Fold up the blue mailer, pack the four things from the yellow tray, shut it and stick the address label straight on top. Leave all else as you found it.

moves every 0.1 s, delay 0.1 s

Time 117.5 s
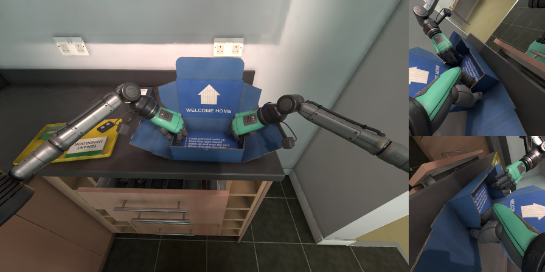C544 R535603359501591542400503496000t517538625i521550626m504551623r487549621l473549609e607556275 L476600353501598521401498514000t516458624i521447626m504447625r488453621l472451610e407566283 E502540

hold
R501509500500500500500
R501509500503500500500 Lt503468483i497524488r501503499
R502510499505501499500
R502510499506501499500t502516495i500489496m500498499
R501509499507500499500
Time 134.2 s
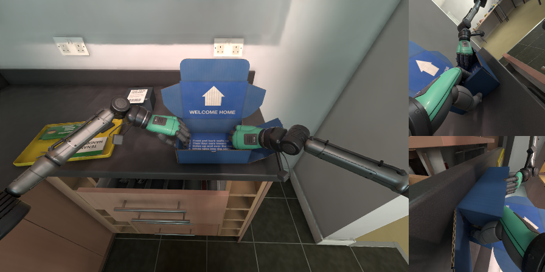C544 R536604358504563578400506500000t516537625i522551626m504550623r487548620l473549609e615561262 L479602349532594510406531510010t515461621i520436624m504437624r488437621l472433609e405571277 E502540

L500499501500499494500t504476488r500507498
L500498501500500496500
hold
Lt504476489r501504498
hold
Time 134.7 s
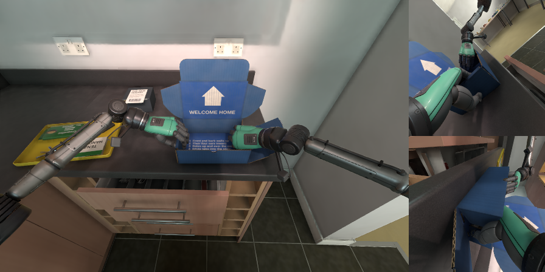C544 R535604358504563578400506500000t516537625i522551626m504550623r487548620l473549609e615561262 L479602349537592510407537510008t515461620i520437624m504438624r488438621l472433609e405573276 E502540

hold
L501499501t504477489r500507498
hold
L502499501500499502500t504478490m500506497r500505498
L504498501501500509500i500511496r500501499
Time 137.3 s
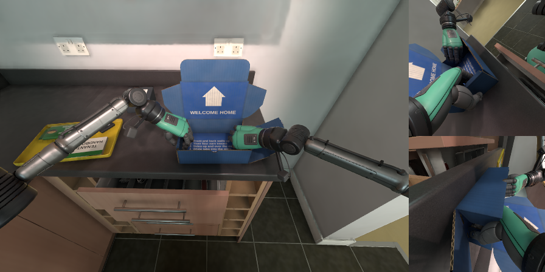C544 R536604358504563578400507499002t515534625i522551626m504551623r487549620l473550609e615560263 L480603350502599514401500510003t516460621i521441623m504442624r488444621l472439609e408567283 E502540

R500500501t500496499i501510500m500506501r500507500l499507500
R501492500t500491500i501520499m500512502r500511500l500517500
R502481499t500484500i499515498m500515502r500515501l500518500
R503465497t500480499i499518499m500518501r500517501l499518500 L501506500
R504454495499500500500t500489499i499510500l500512500
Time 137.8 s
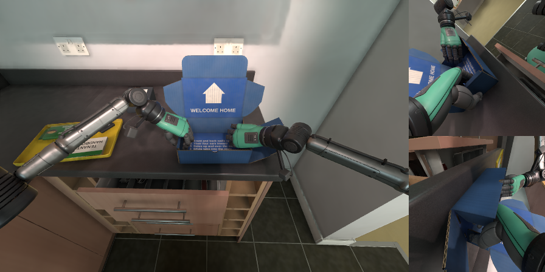C544 R536601357504563577400507499027t515524625i522567625m504564625r487562621l472567609e616559262 L480603350502599514401500510003t516460621i521441623m504442624r488443621l472439609e408567283 E502540

R511452495496501503500t500499500r500510500
R520459495493503506500l501503500
R530472496490505509500
R536484497487506510500t500502500 Lt503473487i499513495
R539491498485506512500
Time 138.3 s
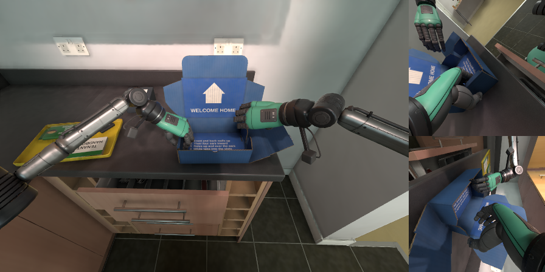C544 R543581354502569572400499503046t515516624i521577625m504577625r487577621l472579609e621550258 L480603350502599514401500510003t516460621i521441623m504442624r488443621l472439609e408567283 E502540

R539493498485506512500
R540493498486506512500
R540492497486506512500
R539492497485506512500e506490488
R539493498485506512500e505491490
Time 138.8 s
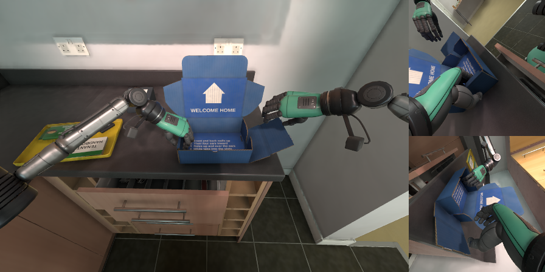C544 R562577351492584553403481515045t515517624i521577625m504577625r487577621l472579609e626545249 L480603350502599514401500510003t516459622i520441623m504442624r488443621l472439609e408567283 E502540

R539493499486506512500
R537493498486506511500
R530494498489505509500
R521497499492503506500
R511500500
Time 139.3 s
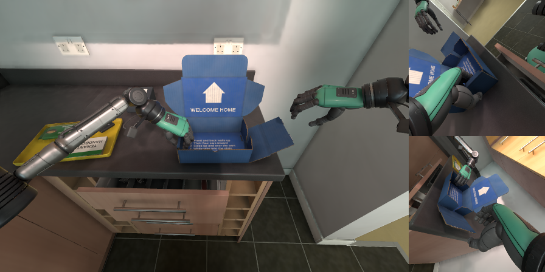C544 R580572348478591535411467531045t515517624i521577625m504577625r487577621l472579609e628541246 L480603350502599514401500510003t516459622i520441623m504442624r488443621l472439609e408566283 E502540

R504500501498501501500
hold
R500500501500500500500
hold
hold
R503508502501501502500
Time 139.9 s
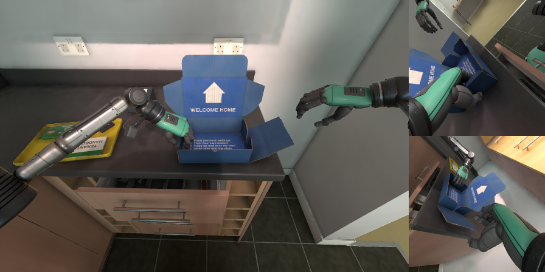C544 R583572348476592532412465533045t515517624i521577625m504577625r487577621l472579609e628541246 L480603350502599514401500510003t516459622i520441623m504442624r488443621l472439609e408566283 E502540

R506516502503502505500
R512529501505504508500
R515538501506505511500
R511546501505504509500
R503546502503502505500
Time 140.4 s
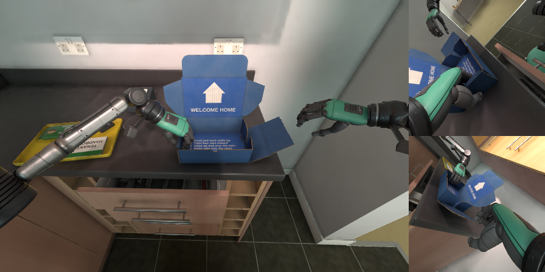C544 R587584349467586539419453534045t515517624i521577625m504577625r487577621l472579609e628543243 L480603350502599514401500510003t516459622i520441623m504442624r488443621l472439609e408566283 E502540

R498537501501501502500
R496525501
R491508501
R485496501500498500500e500496502
R477486501500497500500
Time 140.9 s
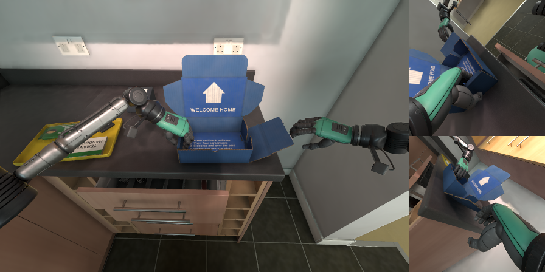C544 R584597349465584541421450534045t515517624i521577625m504577625r487577621l472579609e627550243 L480603350502599514401500510003t516459622i520441624m504442624r488443621l472439609e408567283 E502540

R472482501500496500500
R467483501500495500500
R466483502500494500500
R466484502500494499500
R466484502499494498500
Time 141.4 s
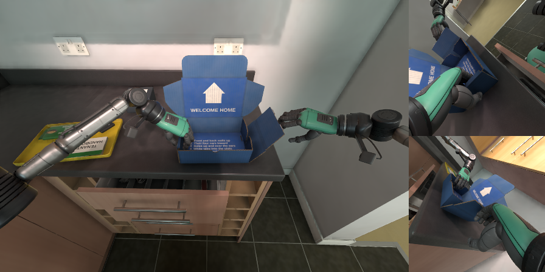C544 R569589349462584538418450528045t515517624i521577625m504577625r487577621l472579609e626549246 L480603350502599514401500510003t516459622i520441624m504442624r488443621l472439609e408567283 E502540

R465485502499493497500
R466487502500492498500
R472491503500492499500
R478494503500492500500
R488497502500495500500
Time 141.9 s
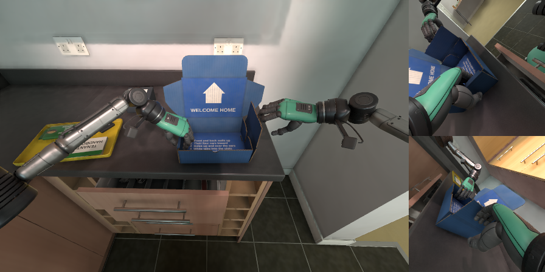C544 R553582350460586533413453517045t515517624i521577625m504576625r487577621l472579609e623551254 L480603350502599514401500510003t516459622i520441624m504442624r488443621l472439609e408567283 E502540

hold
Rm500501501
R500500501
hold
R499500501499499500500e500497503 Lt502474486i500514494
R497500501498497501500
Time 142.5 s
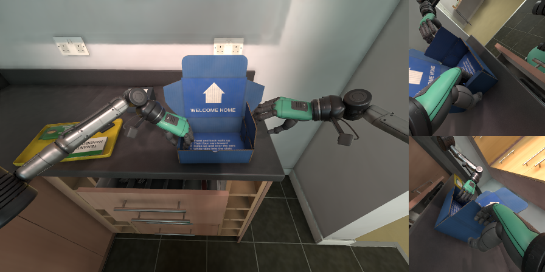C544 R551582350459586532413453514045t515517624i521577625m504576626r487577621l472579609e621552257 L480603350502599514401500510003t516459622i520441624m504442624r488443621l472439609e408567283 E502540

R494500502497494502500m500501500
R492500502496493503500
R487502502497493503500
R481505501498494501500
R477509501499494498500i500502501
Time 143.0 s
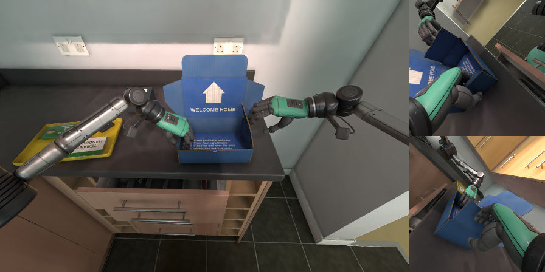C544 R546582350453585523414450508044t515517624i521574625m504577626r487577621l472579609e618553262 L480603350502599514401500510003t516459622i521441623m504442624r488443621l472439609e408566283 E502540

R476514501499494496500i500504501
R479519501499495494500i500506501
R484524501500497493500i500506501
R491525501500499492500i500505501
R496523501500500492500e497498505 Lt503475487r500504498
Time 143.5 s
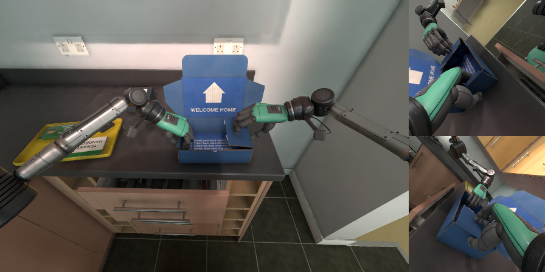C544 R537590350459589518409458502046t515517624i521578626m504577626r487577621l472579609e613556268 L480603350502599514401500510003t516459622i521441623m504442624r488443621l472439609e408567283 E502540

R499517501499500492500i501501500
R500511500499500492500i501500500m500499500
R500507500499500492500t500504500i500498500r500496500l500496500
R500505500499500493500t500508499i500495499m500497499r500495500l500495500
R500505500498500493500
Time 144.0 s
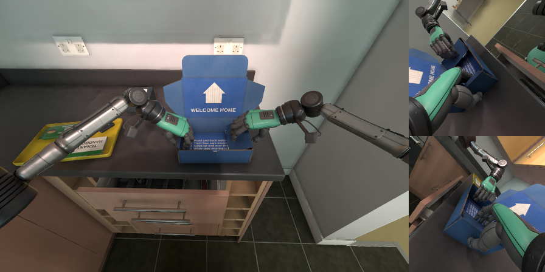C544 R537596350471594517405470502046t515517624i521579626m504578625r487575621l472577610e612554271 L480603350502599514401500510003t516459622i521441623m504442624r487443620l472439609e408567283 E502540

R500505500498499492500i500495499m500496499r500497500l500498500
R499505500498499493500t501505500m500497500
R499505500499499494500l500499500
R499505499499500495500t501502500i500499500m501499500
Rt501501500
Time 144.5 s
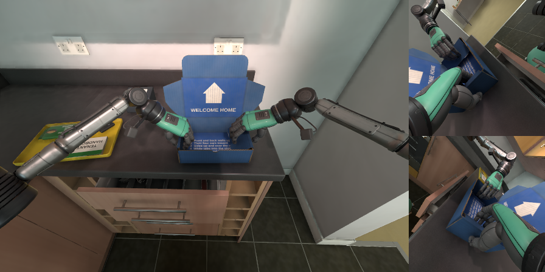C544 R537598350482597515402481502039t514521624i521575625m504575625r487571621l472574609e610552273 L480603350502599514401500510003t516459622i521441623m504442624r487443620l472439609e408567283 E502540

R500502500t501500500i500501500m500501500
hold
Rt502500500
Rt501500500r500501500
R501502500t501503500i500498500m500498500
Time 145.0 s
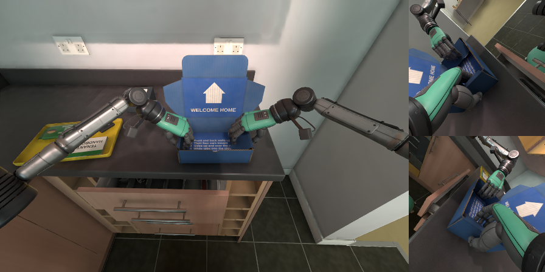C544 R537598350483597515402483502042t515519624i521577625m504576625r487571621l472574609e610552274 L480603350502599514401500510003t516459622i521441623m504442624r487443620l472439609e408567283 E502540

R501506500500499496500t501506499i500497500
R502510500500498493500t501507499m500497500l500499500
R502510500500497492500i500497500m500497500l500498500
R502509500500498494500t500505500i500496500m500497500
R503506500500498495500t500505500i500495500m500497500l500498500
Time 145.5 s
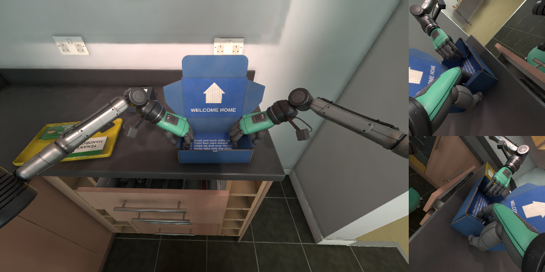C544 R538601349491599514400491499035t516524624i521574625m504573625r487572621l472572610e609552275 L480603350502599514401500510003t516459622i521441623m504442624r487443620l472439609e408567283 E502540

R503505500499497495500t500507499i500495500m500496500r500499500
R504502501499497497500t500508498i500494499m500495499l500497500
R504501501500498501500t500508498i500493499m500495499l500497500
R505499500500498506500t500508498i500493499m500495499r500499500
R505498501500498510500t500508499i500493499l500498500
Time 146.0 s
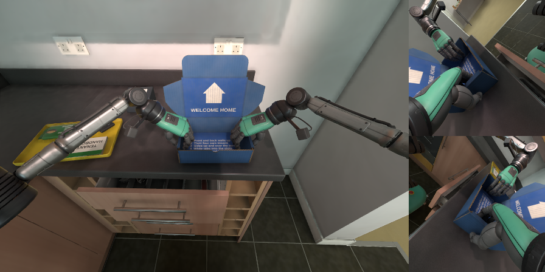C544 R539603349494599514400494495024t515530623i521569625m504568624r487571621l472569610e608551276 L481603350502599514401500510003t516459622i521441623m504442624r487443620l472439609e408566283 E502540

R506498501499498512500t500509498i500493498m501496499r500499500l501498500
R506499501499499513500t501510497i500492498m501495499r500499500l501497500
R505499501499498512500t501510497i500491498m500494499r500499500
R505499501499498511500i500490497m500493498r500498500
R505500501499498510500t500510497i499488497m500492497l500499500 Lt502476488m501508496r501505498
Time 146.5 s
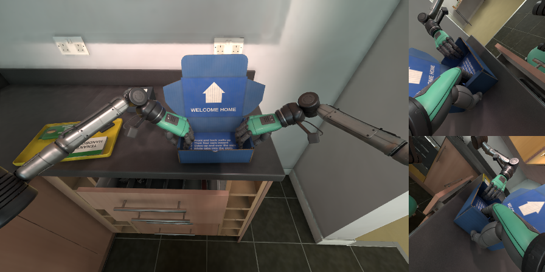C544 R541602349473596512404474492018t515535622i521568625m504567625r487570621l473565610e610555273 L481603350502599514401500510003t516459621i521441623m504442624r487443620l472439609e408567283 E502540

R505501501499499509500t501512497i499487497m500491497r500498500l500498499e499504498
R505500502499499507500i499486497r500498500e499502499
R504500501499500504500t501514496i500486496m501490497e500501499
R503500501t501515494i500484495m501489496r500498500e501501499
R503499501500501501500t501517494m501489496r500498500
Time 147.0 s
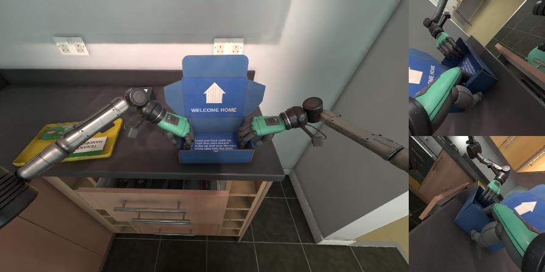C544 R541602349462592510407463491016t515536622i521567625m504566626r487567621l473566609e609558272 L481603350502599514401501510003t516459621i521440623m504442624r488443620l472439609e408567283 E502540

hold
Rt501518493i499483494m500488495r500497499
Rt502519492i499482494
hold
Rt502521491l501497500
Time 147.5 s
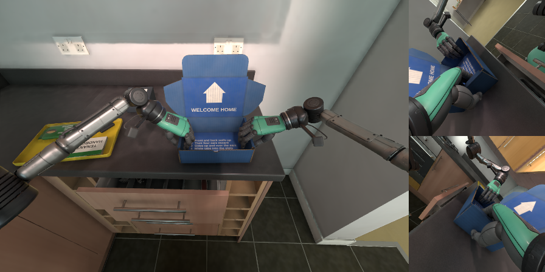C544 R541602349462592510408463491013t515537622i522565625m503564625r487565621l473566609e609558272 L481603350502599514401501511003t516459621i521440623m504442624r488443620l472439609e408567283 E502540

hold
Rt502522490i499482493m501488495r501497500
hold
R502500501500500502500t502524489i498481493l500496499
R502499501499500504500t502525489i498481493r500496499
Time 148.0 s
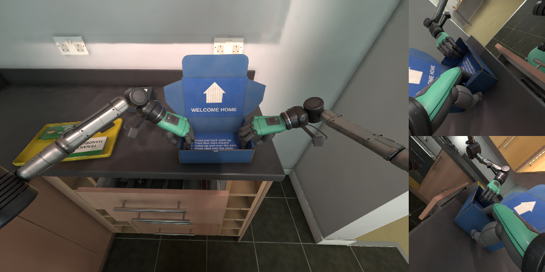C544 R542602349462592510408463491012t515537622i522565625m504564625r488564621l473565609e609558272 L481603350502599514401501511003t516459621i521440623m504442624r488443620l472439609e408567283 E502540

R503499501499501505500t503527487i499479492m501486494
R503499501499501505500
R503499501500501505500t504529486i499479492r500496499l501496499
R503498501500500505500
Rt504531485 Lt502475488i500517493m501511495l500502500
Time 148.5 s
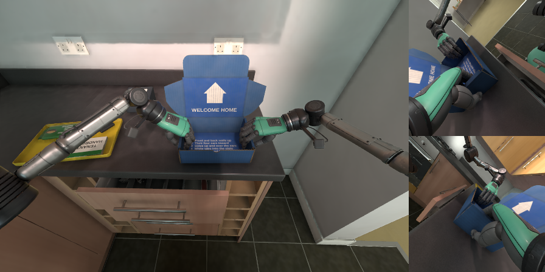C544 R542603349456589510410457491010t515537622i521562625m504562625r488563621l473565609e609559272 L481603349502599514401501511003t516459621i521440623m504441624r488443621l472439609e408567283 E502540

hold
hold
hold
R501497501500501497500
R500497501501501490500
R499498500502500486500t503529486i499481493r500496499
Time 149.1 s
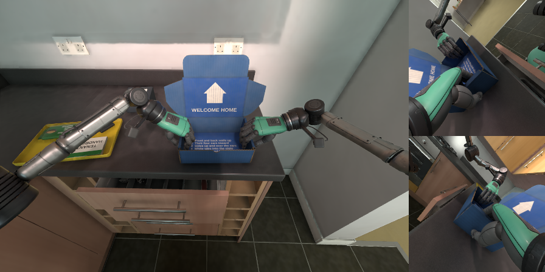C544 R542602349461591510408461491009t515537622i521562625m504561625r487562621l473564609e608559272 L481603350502599514401501510003t517459622i522440624m505442624r488443621l472441609e408567283 E502540

R498500500502500484500
R497502500502501483500
R497503500502501483500t503530486i499480492m500487495r501497499
R498505500502500484500l499501501e498487508
R498507501501500485500
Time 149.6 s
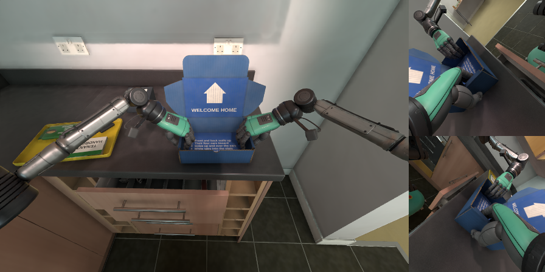C544 R541602349487598513401488490008t515537623i520561624m504560624r488560620l473561608e609553275 L481603350502599514401501510003t516459622i522440624m505442624r488443621l472441609e408567283 E502540

R499510501501500487500t503531484i500482493m501490496l499500500
R500512501501500490500
R501513501500500494500
R501512501t504533482m500492497r500499500l500499500
R502509501499500500500
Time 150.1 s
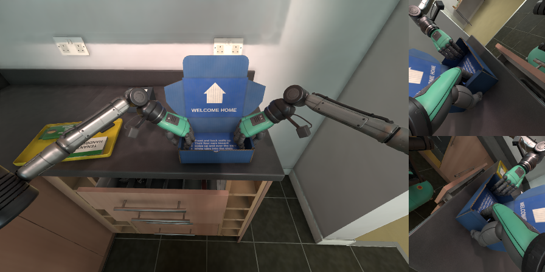C544 R541603350502599515401503490008t515537623i519560624m504559623r488558620l472561608e607549278 L481603350502599514401501510003t516459622i522440624m505442624r488443621l472441609e408567284 E502540

R502506501499500503500
R501505501499501503500 Lt503475488
Rt504529485i500483493m501492497r500499500
hold
hold
R495496498 L495499499499501501500
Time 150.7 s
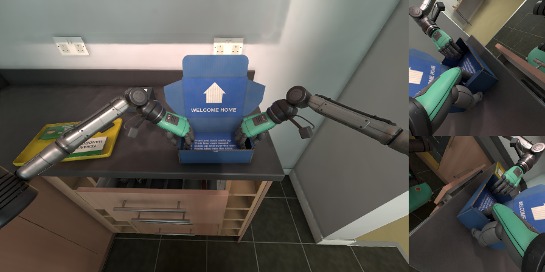C544 R541603349498599514400500491003t515540622i519559624m504558623r488558620l472560609e608550277 L481603350502599514401500510003t517459622i522440624m505442624r488443621l472441609e408567283 E502540

R491489494499501500500 L491492497
R486486489500503500500t505528485m500490496r500498499 L486489495500502500500
R485489485500504500500 L483489493500503500500t501480492i498513496m499508497
R489494488 L488494494500503500500
R496498495 Lt502477489i498515494m500509496
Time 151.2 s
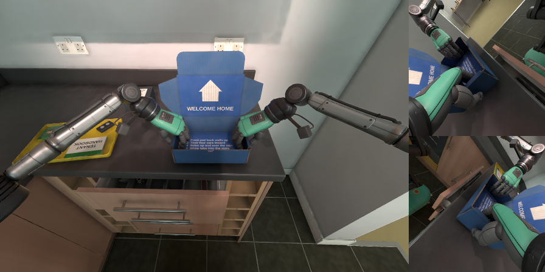C544 R537599345499599514400500494003t515541622i518559624m503558624r488558620l472560609e610549275 L476599347502599513401500513003t517460622i522441624m505442624r488444620l472441609e405565281 E502540

Lt503473486i498517492m501510494
L500500501
Lt503472486i499518492m500512495l500502500
Lt503472486 B502504501
Rt504527486i502481492 B506516503
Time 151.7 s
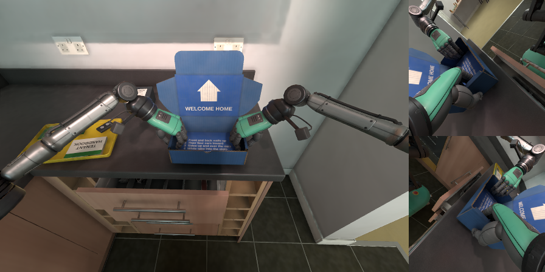C544 R536599344499599514400500494003t515541622i518559624m503558624r488558620l472560609e610549275 L475599347502599513401500515003t517459622i519441624m504442624r488444620l472441609e404565281 E502540

B510530505
Rt504524488i500483493 B513537506
Rt501519492i498486495m501493497r500499500 B512533505
Rt502524489i498484494m501491496 B507519503
Rt503527486i499481492m501490495r500498500
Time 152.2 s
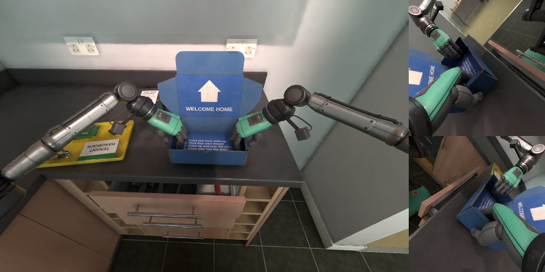C544 R536599344499599514400500494003t517540622i521559624m503558624r488558620l472560609e611549274 L476599347502599513401500515003t516459623i519441624m503442625r488443621l472443609e406565280 E502540

hold
Rt502529485i498479491m502488494r500497499
hold
Rt502524489i499482493m501489495
Rt502522490i501484494
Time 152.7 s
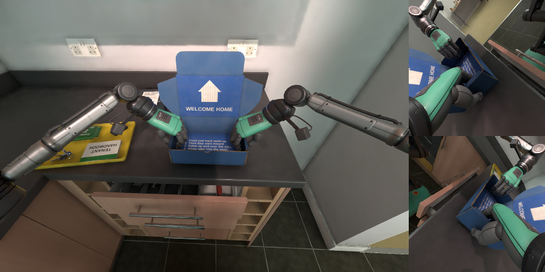C544 R535599344498599514400499494003t516541622i519559624m505558624r488557620l472560609e608549276 L475598347501599514401499515003t516459623i519441624m503442625r488443621l472443609e403565282 E502540

Rt503526488i501482493
Rt503529485i500480491m500488494
hold
hold
R499506500 L499507500500500500500
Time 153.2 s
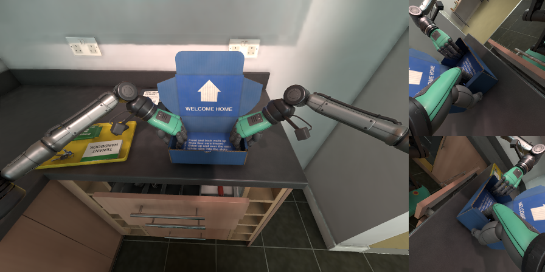C544 R536599344499599514400500494003t515541623i517559625m503558624r488557620l472560609e609549275 L475599347502599513401500515003t516459623i519441624m503442625r488443621l472443609e404565281 E502540

R499513500 L499513500
R500515500 L500515499
R501512500 L500511500
R500506500 L500508499
R500506500
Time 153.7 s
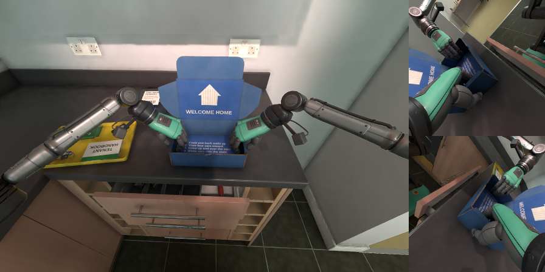C544 R536603344499599514400499494003t515540623i517559624m503558624r488557620l472560609e609551275 L475602347502599514401500515003t516460623i519441624m503443625r488444620l472443609e404566281 E502540

L500508500
Lt503472486m501512494r500504499
hold
E509501
E529503
E553505
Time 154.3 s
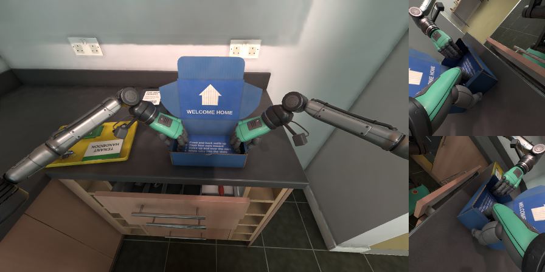C544 R537603344499599515400499496003t514540623i517559624m503558624r488557620l472560609e610551274 L477602348502599514401500517003t515460623i519441624m503443624r487444621l472443609e405566282 E503540

E566506
E557505
hold
hold
hold
